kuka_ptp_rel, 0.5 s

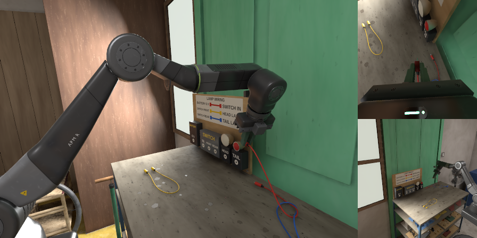R joints -1 53 38 30 84 -82, 751 67 224, 8 49 -87, 99 -15 0, 12. Torso joints 484. Base. Camera 328 -471 450, 31 93 -20, 94 -33 -7

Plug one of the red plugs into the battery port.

PTP_REL {A1 1.39, A2 -11.29, A3 3.47, A4 1.10, A5 1.42, A6 11.42}
GRIP(0.0)
